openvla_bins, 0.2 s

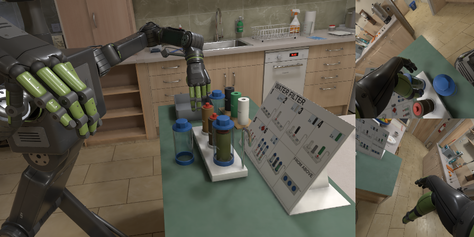R -166 3 343, 8 90 42, 98 0 -21, 96, tips 15 -12 123, 21 106 124, 4 106 125, -13 107 122, -28 104 102. L 60 -53 915, 8 90 42, -5 -42 91, 59, tips 15 -10 125, 24 -83 125, 6 -84 125, -10 -41 65, -21 -40 59. Base. Camera 595, -9 -90 -42

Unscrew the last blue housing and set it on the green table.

128 128 128 128 128 128 255 128 128 128 128 128 128 128 128 128 128 128 128 128 128 128 144 129 119 134 189 156 157 128 128 128 128 128 128 128 128 128 128 128 128 128 128 128 128 128 128
